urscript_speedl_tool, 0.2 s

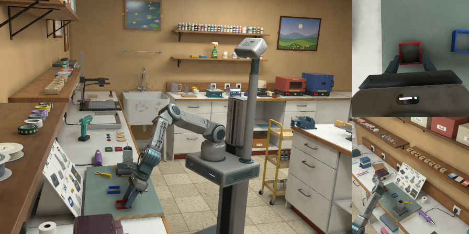R -188 698 1310, -45 88 -13, -30 -1 95, 59. Camera 737, 1 23 97, 100 -4 0

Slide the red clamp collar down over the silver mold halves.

speedl(in_tool([0.000, 0.000, 0.000, 0.00, 0.00, 0.00]), a=5)
rq_move(142)
